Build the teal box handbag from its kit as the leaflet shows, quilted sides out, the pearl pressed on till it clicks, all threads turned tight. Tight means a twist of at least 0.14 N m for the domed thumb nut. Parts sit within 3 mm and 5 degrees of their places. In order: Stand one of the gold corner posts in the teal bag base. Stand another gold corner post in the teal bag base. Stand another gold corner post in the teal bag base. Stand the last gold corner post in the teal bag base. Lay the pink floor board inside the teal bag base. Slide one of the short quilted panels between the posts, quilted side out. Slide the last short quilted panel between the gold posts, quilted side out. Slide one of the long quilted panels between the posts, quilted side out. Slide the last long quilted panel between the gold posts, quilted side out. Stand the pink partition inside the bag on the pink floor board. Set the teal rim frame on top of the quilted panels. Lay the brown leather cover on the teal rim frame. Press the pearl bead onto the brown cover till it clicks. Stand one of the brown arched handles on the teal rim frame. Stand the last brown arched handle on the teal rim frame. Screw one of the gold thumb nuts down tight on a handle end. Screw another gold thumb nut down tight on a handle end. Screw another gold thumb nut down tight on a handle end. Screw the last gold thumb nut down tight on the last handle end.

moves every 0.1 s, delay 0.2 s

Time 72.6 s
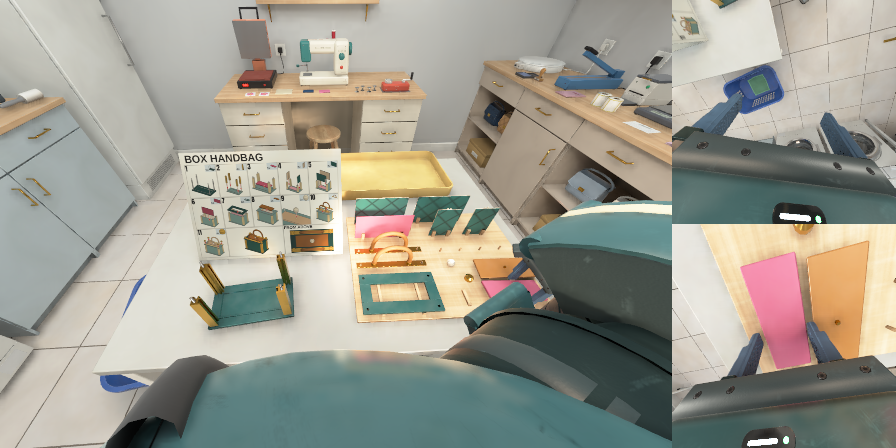C546 R615641330493600501495499600062e622540271 L360543284501600501461501408110e373509212 E471546

hold
hold
hold
R500501499
hold
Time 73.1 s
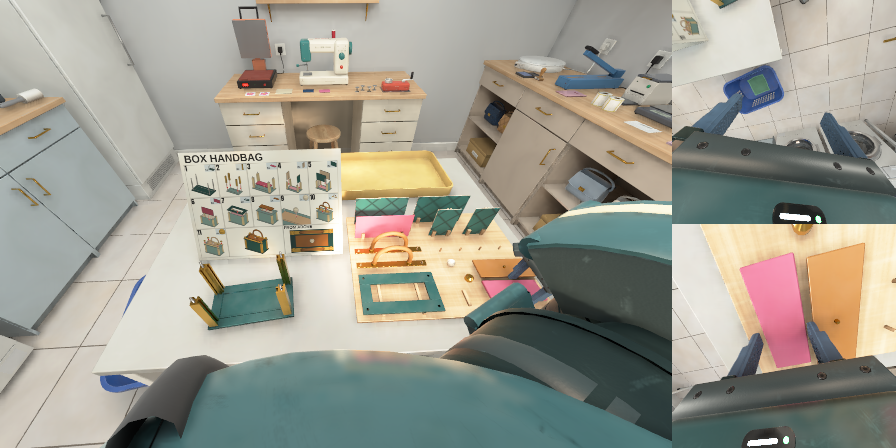C546 R614640330493600501495499600063e622540271 L360543284501600500461501408110e372509212 E471546

R500501498
hold
R500501498
hold
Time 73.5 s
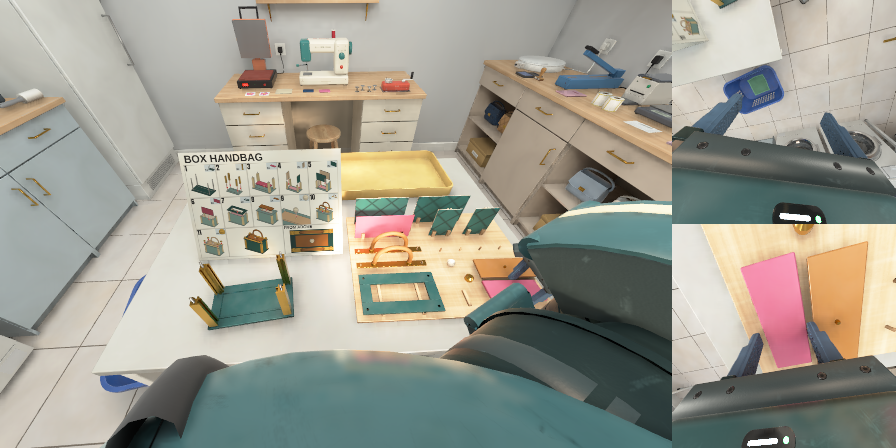C546 R614641330493600500495499600063e621539271 L360543284501600500461501408110e372509212 E471546

R500502499
R500502500
R500501502
hold
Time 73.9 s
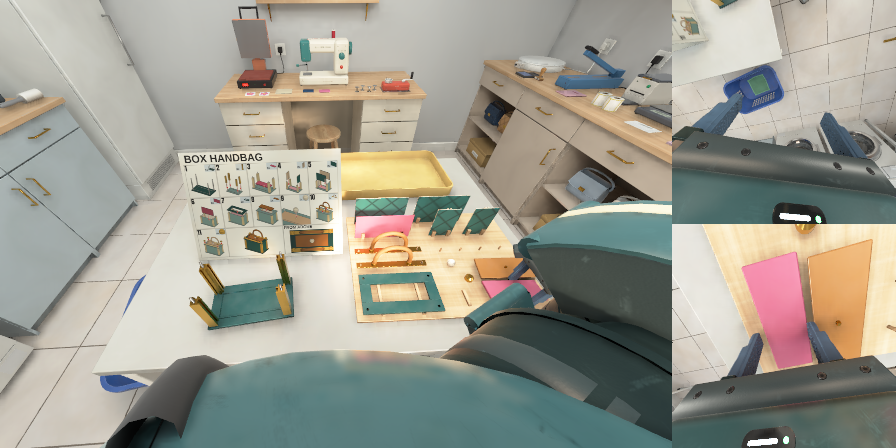C546 R614641330493600501495499600063e622539271 L360543284501600501461501408110e372509212 E471546

R500501503
R500502502
R500503502
R500504501
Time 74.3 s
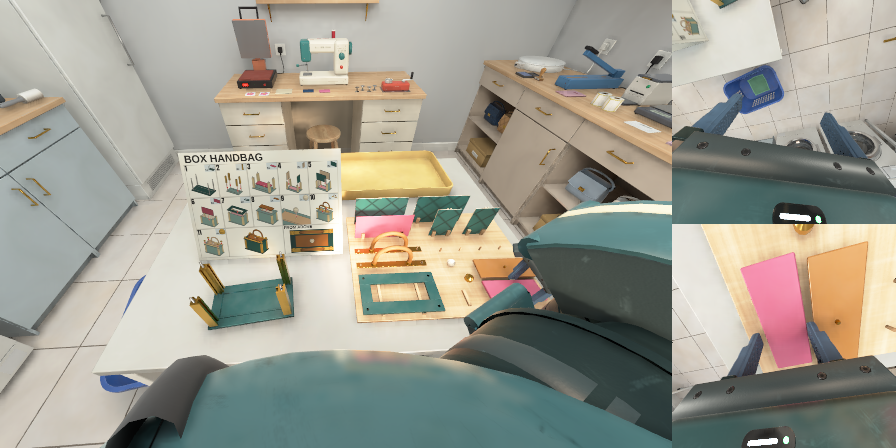C546 R614641330493600501495499600062e622539271 L360543284501600501461501408110e372509212 E471546

R500500501
R500500501
hold
hold
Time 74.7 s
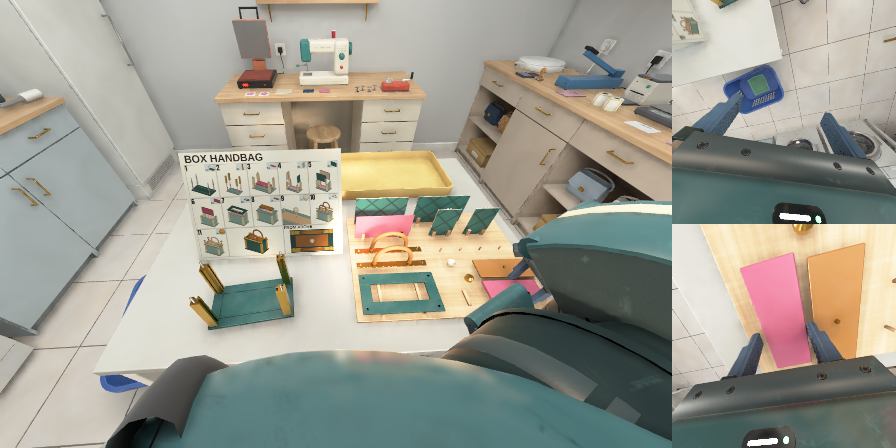C546 R614641331493600501495499600063e622539271 L360543284501600500461501408110e372509212 E471546

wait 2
R500500501
R500498501
R500498503
R499499505
R499500509
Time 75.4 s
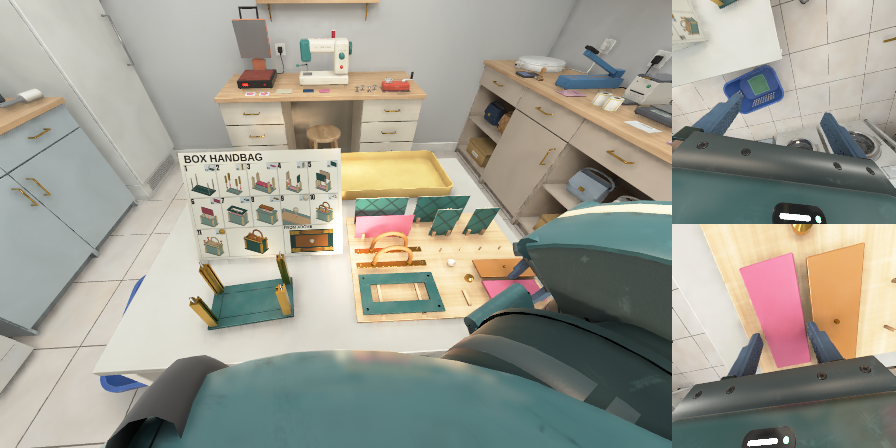C546 R614640331493600500495499600063e621539271 L360543284501600500461501408110e372509212 E471546

R499500513
R500501513
R499501512
R500500510
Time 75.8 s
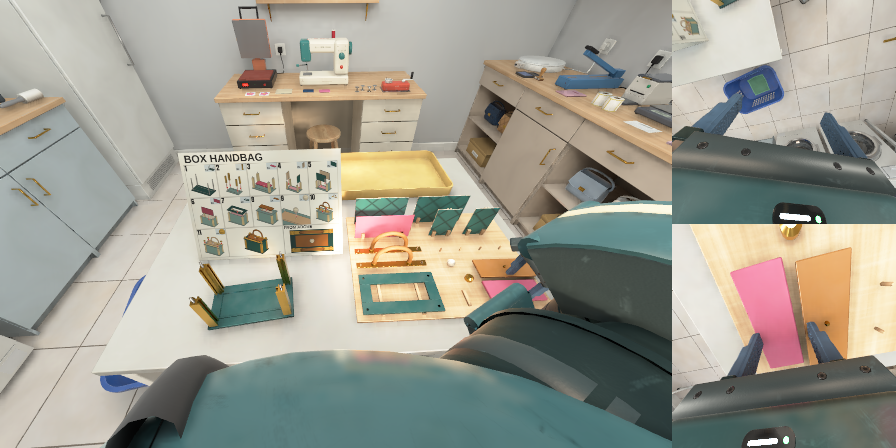C546 R614640334493600500495499600063e621540274 L360543284501600500461501408110e372509212 E471546

R500500509
R500500507
R499500505
hold
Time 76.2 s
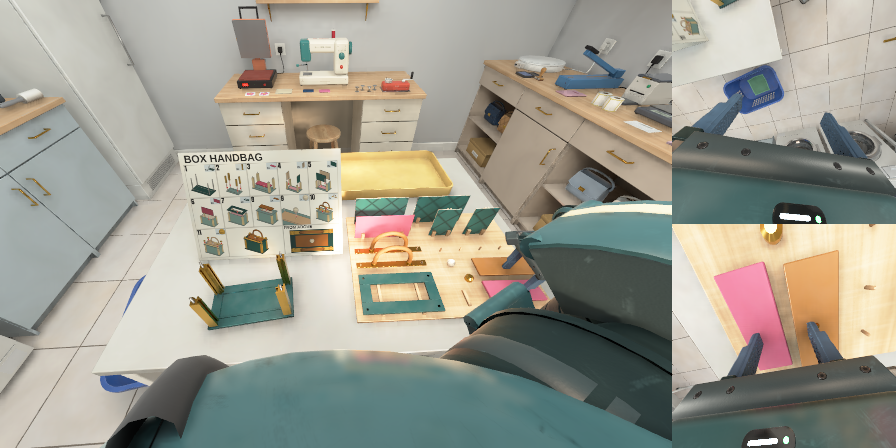C546 R614640339493600500495500600063e620540278 L360543284501600500461501408110e372509212 E471546

hold
R501500497
R501499492500500500504
R501499487
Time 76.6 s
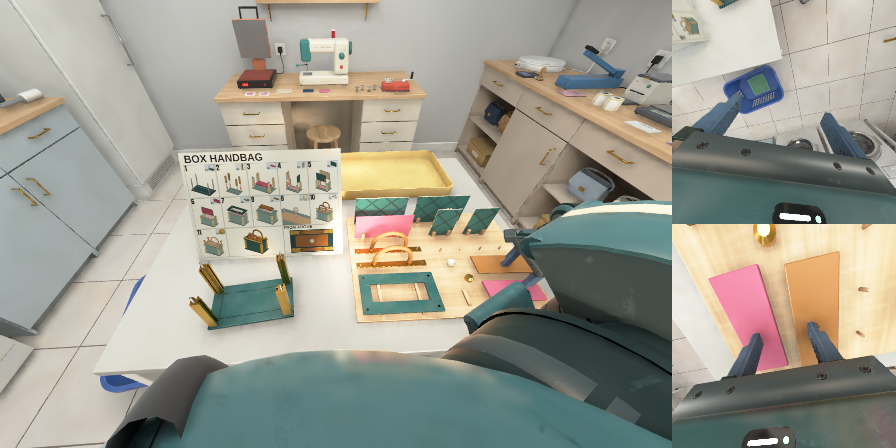C546 R614640340493600500495500600063e620540280 L360543284501600500461501408110e372509212 E471546

R500499484e502500485
R501499484
R500499487
R500500491
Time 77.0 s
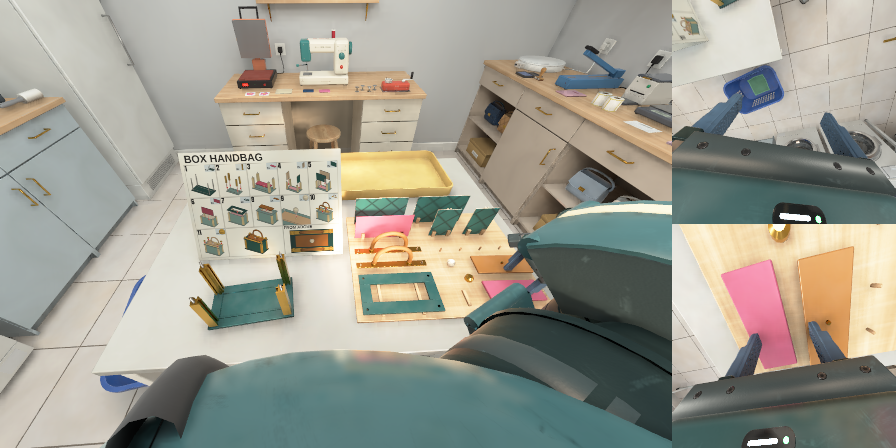C546 R614640335493600500495500600067e621540275 L360543284501600500461501408110e372509212 E471546

R501500495
hold
R500500499
hold
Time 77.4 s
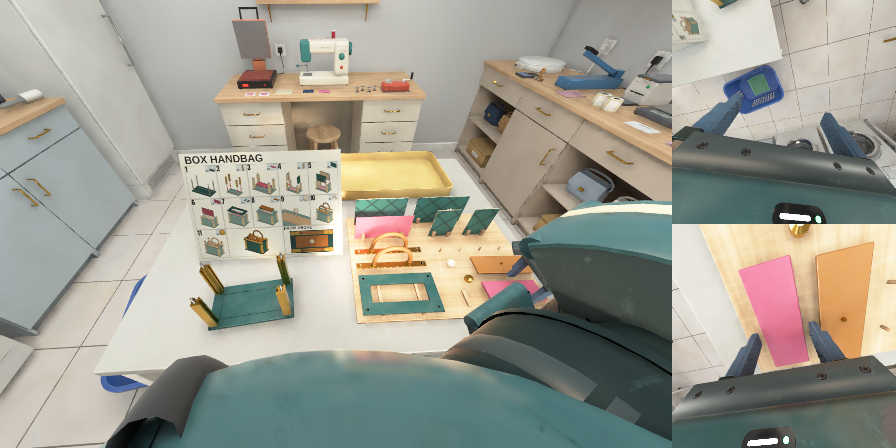C546 R614640331493600500495499600067e621540271 L360544284501600500461501408110e372509212 E471546

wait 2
R500502500500499500500
R500505500500498500500
R500506500
R500506500
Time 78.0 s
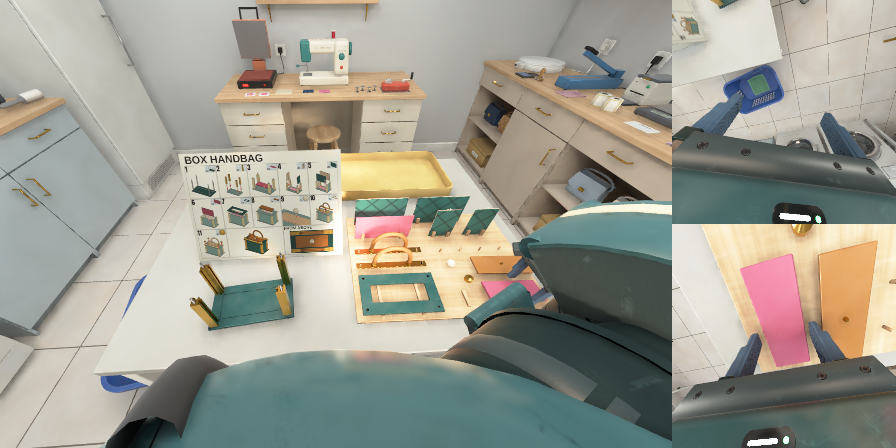C546 R614641331493600500494500600067e621540271 L360544284501600500461501408110e372509212 E471546

R500504500
hold
R500500500
R500500500500500500460
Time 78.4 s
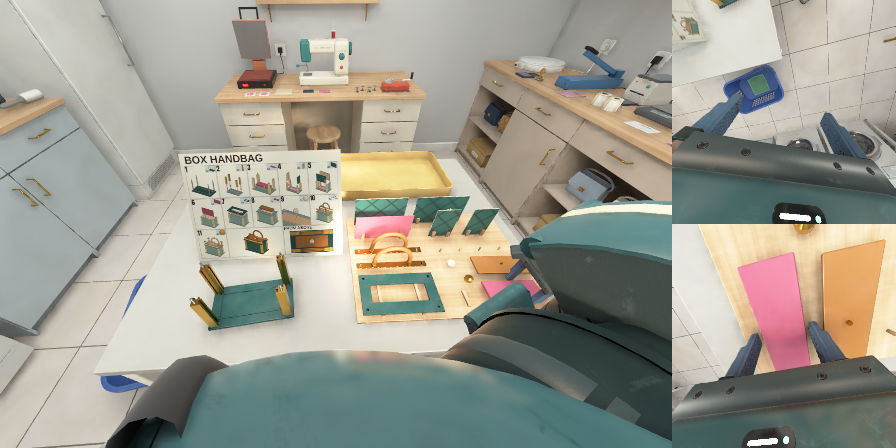C546 R614643331493600500493500600067e621540273 L360544284501600500461501408110e372509212 E471546

R500500500500500500460
R500500500500500500460
R500500500500500500490
R500500500500500500490
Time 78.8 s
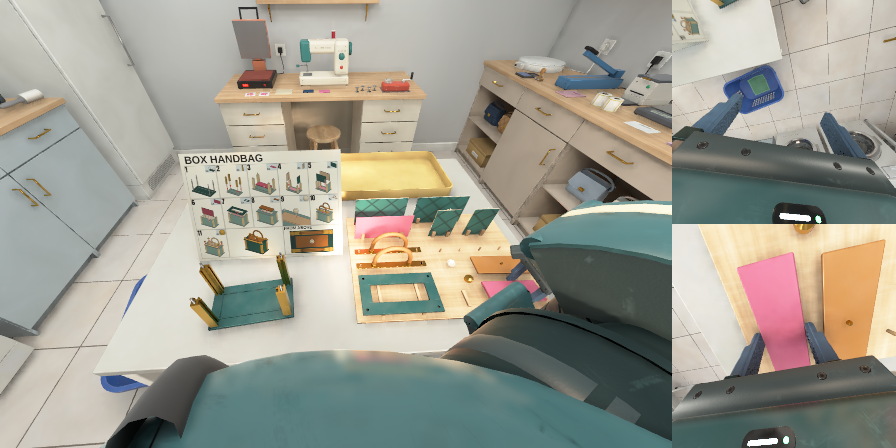C546 R614643331493600500493499600057e621540273 L360544284501600500461501408110e372509212 E471546

R500500500500500500490
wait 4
R500497500
R500492500
R499481500
R497470502e502495484
R488461506e501494486 Le501500500
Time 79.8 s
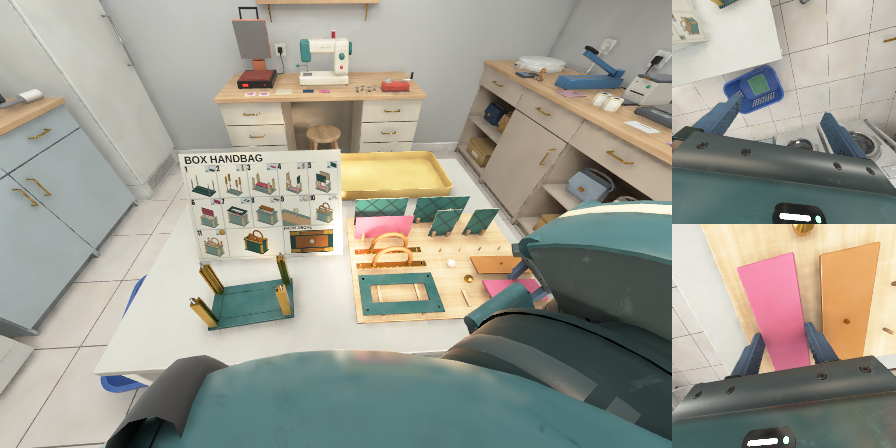C546 R614640331493600500493499600057e621540272 L360544284501600500461501408110e372509212 E471546

R477456512e500494494 Le501500501
R462454519499499499500e500495506 Le501499500
R449455525e499498518
R440459526500499500500e497501529
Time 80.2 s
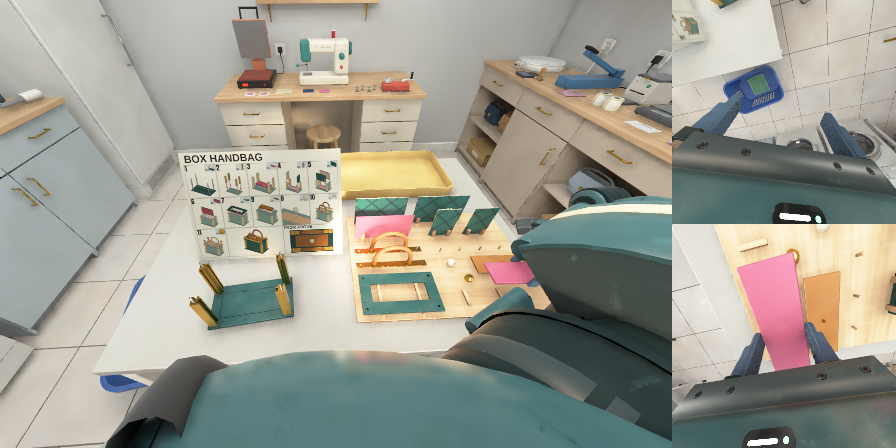C546 R608623334493600500493499600057e622536267 L360543284501600500461501408110e372508212 E471546

R437465525500499500500e495503536
R435477522
R435488519500499499500
R436495516
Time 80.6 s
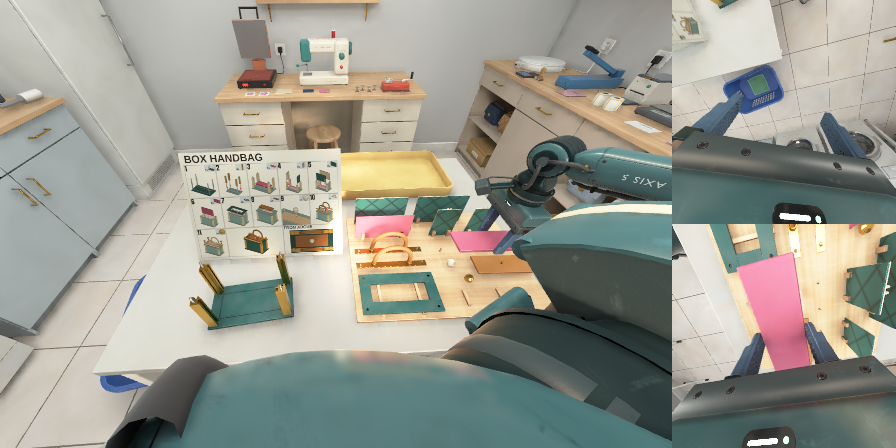C546 R583606345495600500492500600057e621536277 L360543284501600500461501408110e373508212 E471546

R437498514500498500500
R437500510500498500500
R437501507
R437500504501499500500
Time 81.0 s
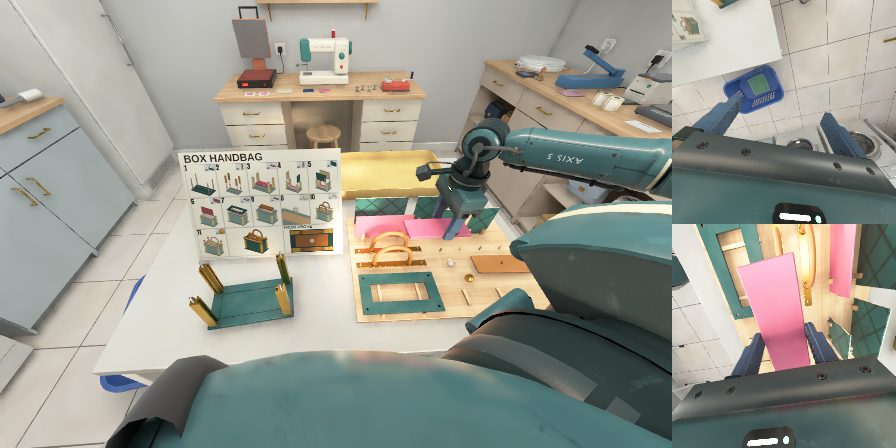C545 R562602351496600499490500599057e620536298 L367541284501600500460501408110e379506212 E471546

R437499501501499499500e464504544
R437500498e459502542
R437500496500499500500e454502539
R438500492500498500500e453504534
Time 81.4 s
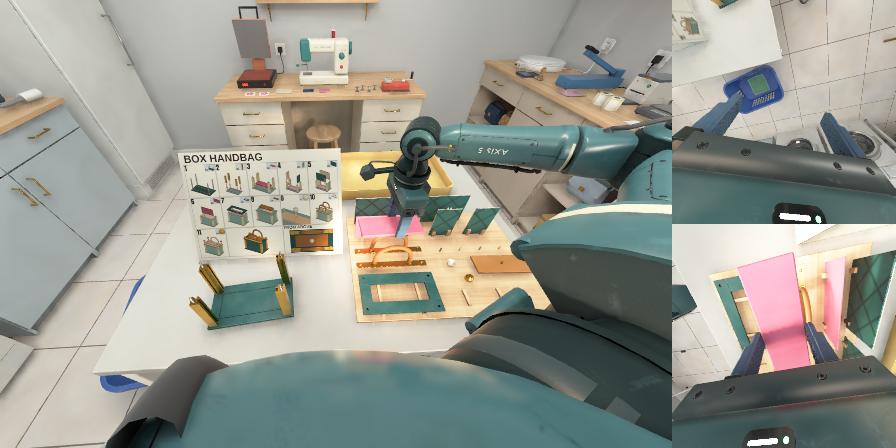C546 R528604352497600500488500599057e600541318 L360543284501600500461501408110e373508212 E471546

R438499489e448502531
R438500486501499500500
R438500483501499499500
R438500480
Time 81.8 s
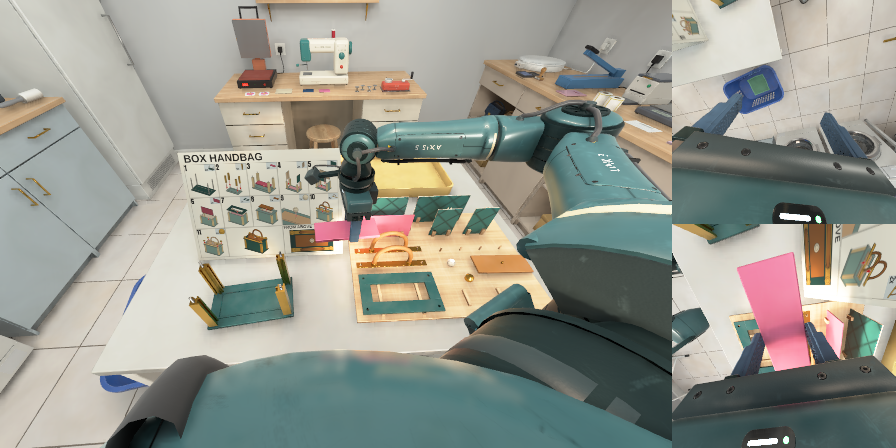C545 R509602348498600500487500599057e586539333 L367541284501600500460501408110e379506212 E471546

R438500477500499500500
R439500474500499500500
R439500471500499500500
R442500470500499500500
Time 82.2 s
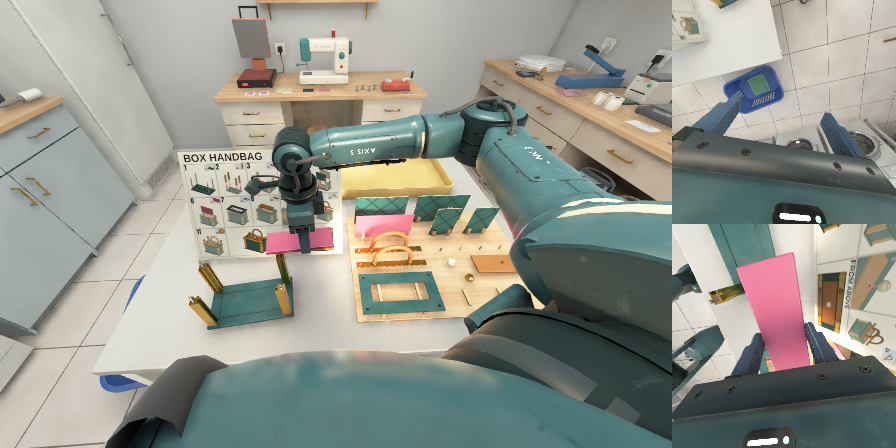C545 R482602339500600500486500599057e561540341 L367540284501600500460501408110e379506213 E471546

R448502471500499500500
R461510477
R474520484
R487532492e486513494
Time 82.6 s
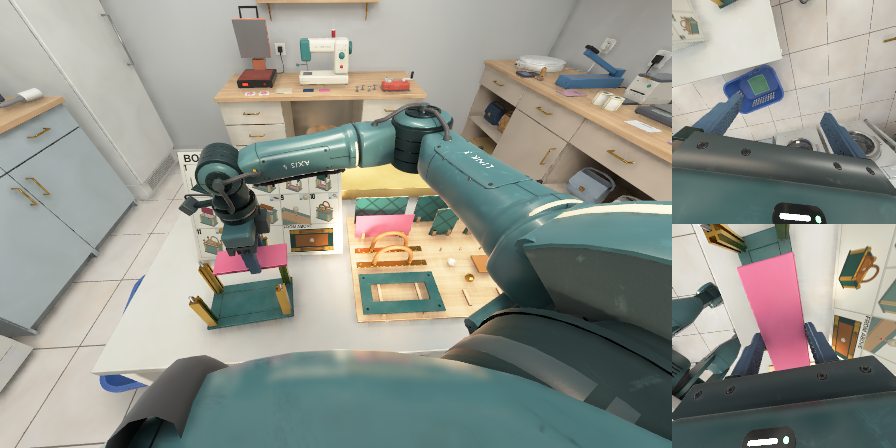C545 R459603327501600500485501599057e535542340 L367540284501600500460501408110e379506213 E471546

R495540498500499500500
R499545500
R500545500
R501541500
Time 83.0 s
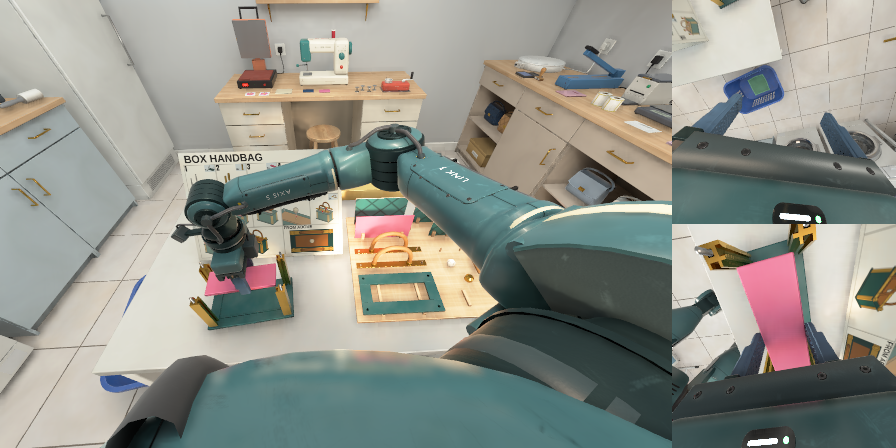C546 R447620324501600499484501599057e520551337 L360543284501600501461501408110e373508212 E471546

R501534500
R501522500
R500511500
R500504500
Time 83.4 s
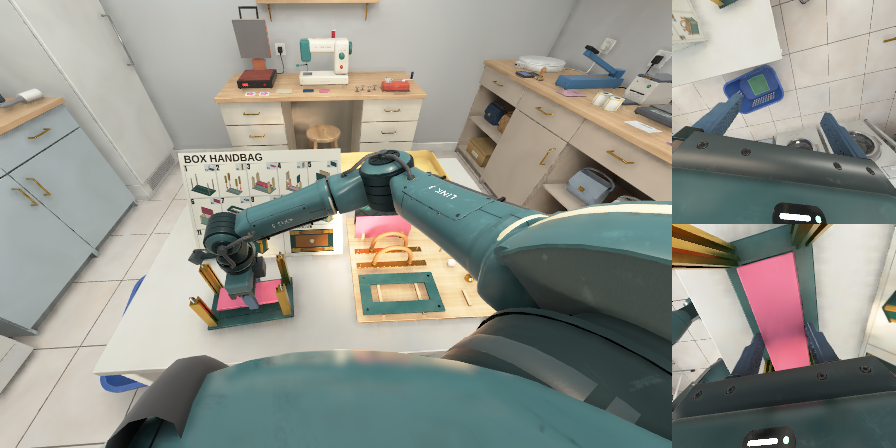C546 R447636324501600499484501599057e518559335 L360543284501600500461501408110e373508212 E471546

hold
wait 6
R499501500500500501500
R499502500
R499504500
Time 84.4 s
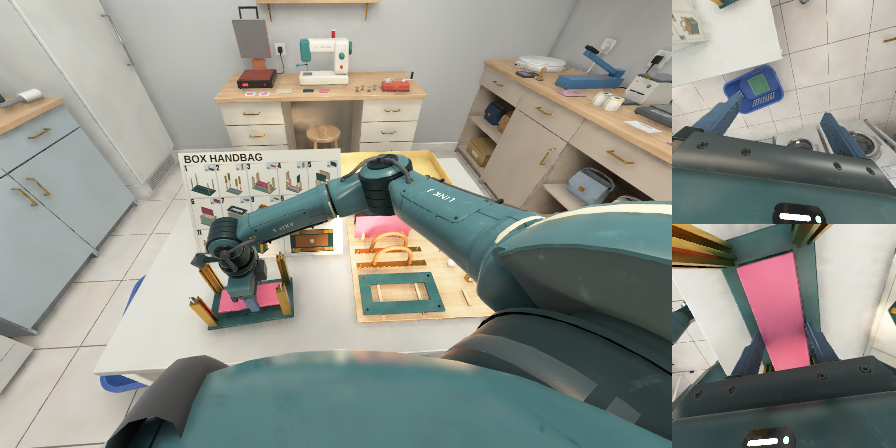C546 R447638324501600500484501599057e518561334 L360543284501600500461501408110e373508212 E471546

R499505500499500501500
R499506500
R500505500
R500505500
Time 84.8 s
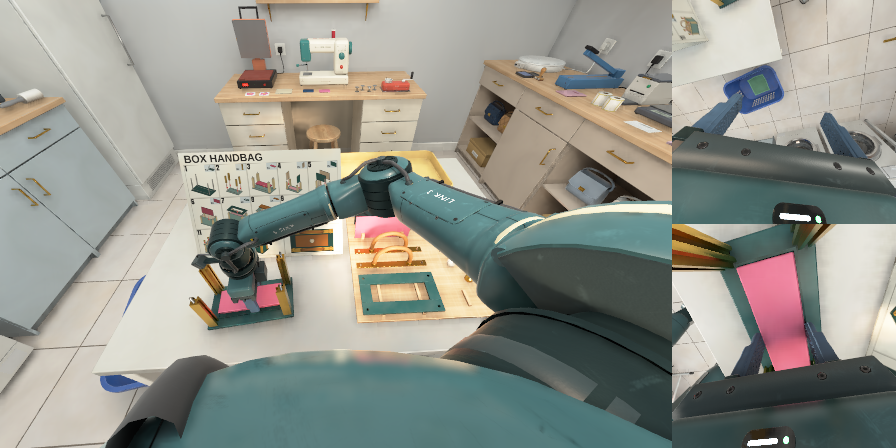C546 R447639324499600499483501599057e518562334 L360543284501600500461501408110e373508212 E471546

R500506500
R500506500
R500504500
R500500500500500500500
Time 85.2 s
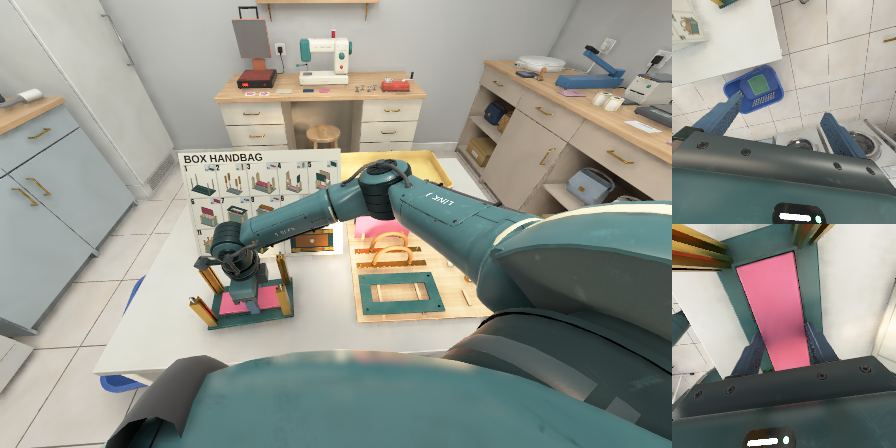C546 R447642324499600499484501599057e518563333 L360543284501600500461501408110e373508212 E471546

hold
hold
hold
hold
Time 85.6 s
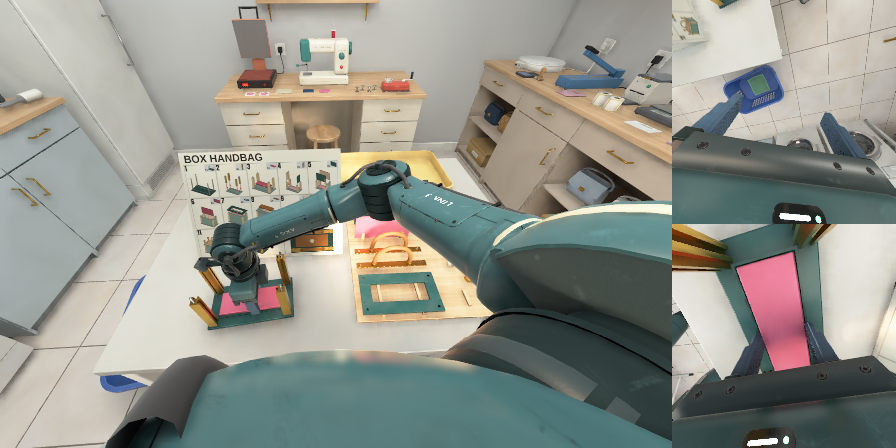C546 R447642324499600499484501599057e518563333 L360543284501600500461501408110e373508212 E471546

hold
R500500500500500500510
R501500500500500500508
hold
R500500500
hold
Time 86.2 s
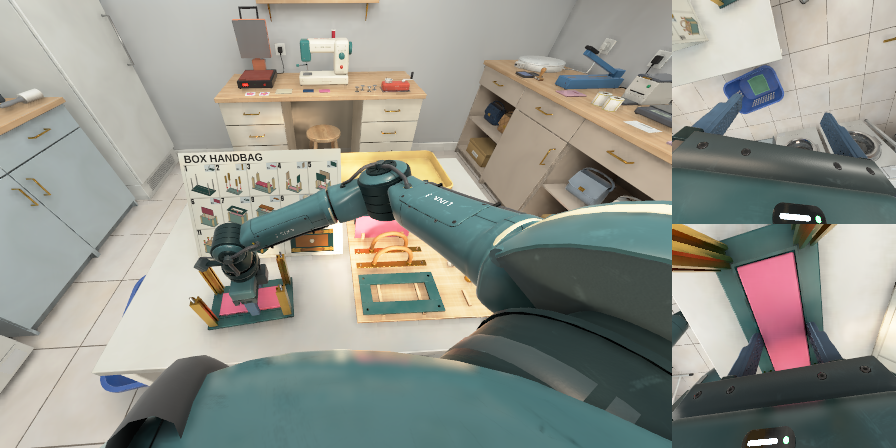C546 R447642324499600499484501599065e518563333 L360543284501600500461501408110e373508212 E471546

hold
R500497500
R500492500
R500481500
R500471500
R499462500
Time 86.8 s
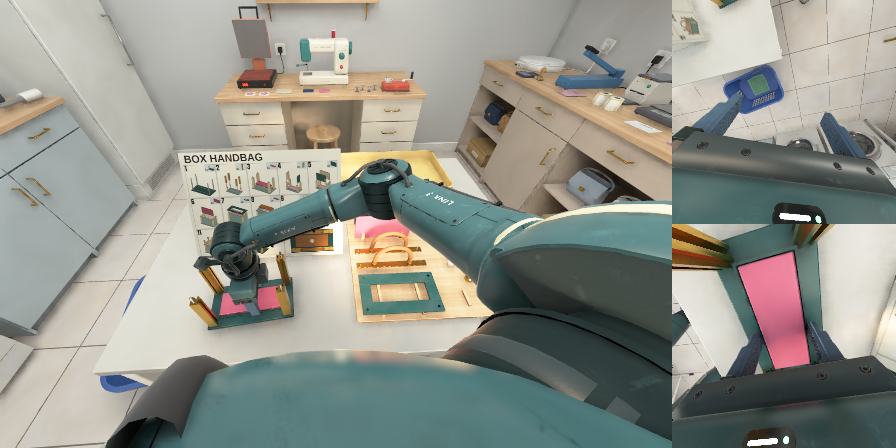C546 R447640324499600499484501599065e519562334 L360543284501600500461501408110e373508212 E471546

R499457500
R500454500
R501454500
R504459502
